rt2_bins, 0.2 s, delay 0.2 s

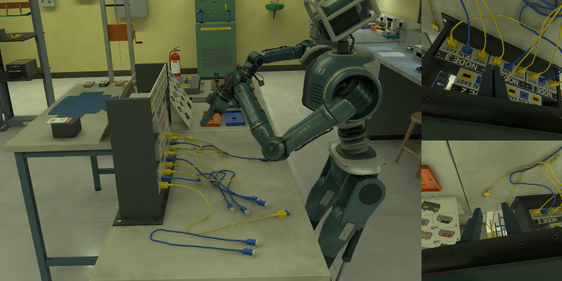R 421 -370 1055, 57 15 -81, -25 97 0, 35. L 541 8 1069, 61 0 -80, -14 98 -11, 2. Base. Camera 495 1583 1615, 1 -93 -37, -100 0 -3

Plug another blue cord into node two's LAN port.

0 128 128 128 128 128 128 174 121 141 115 128 142 157 242 128 128 128
